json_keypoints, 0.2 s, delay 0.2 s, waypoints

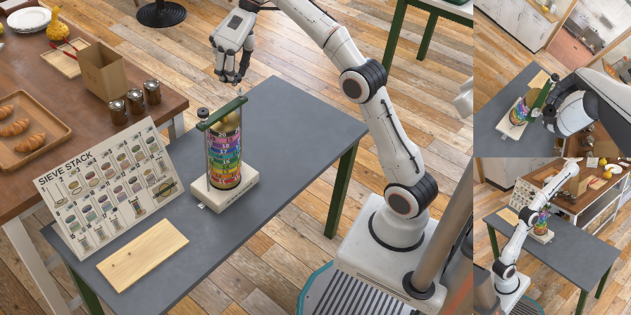R 647 5 440, 0 1 -100, 14 99 1, 27, tips 21 43 176, 34 91 178, 9 90 178, -15 60 80, -31 59 72. Base. Camera 7 1006 1303, 38 -59 -72, -84 -54 0
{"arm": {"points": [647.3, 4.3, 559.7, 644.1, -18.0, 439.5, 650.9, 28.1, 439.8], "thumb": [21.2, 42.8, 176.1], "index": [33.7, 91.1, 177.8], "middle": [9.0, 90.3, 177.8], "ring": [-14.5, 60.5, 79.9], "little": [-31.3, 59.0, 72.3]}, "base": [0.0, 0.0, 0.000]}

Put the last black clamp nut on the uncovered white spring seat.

{"arm": {"points": [636.1, 6.3, 558.8, 634.5, -8.8, 438.7, 639.3, 23.1, 439.0], "thumb": [21.6, 53.6, 173.2], "index": [33.3, 86.4, 176.5], "middle": [8.8, 84.4, 175.5], "ring": [-14.8, 60.8, 79.8], "little": [-30.1, 57.8, 73.2]}, "base": [-0.1, 0.0, 0.001]}
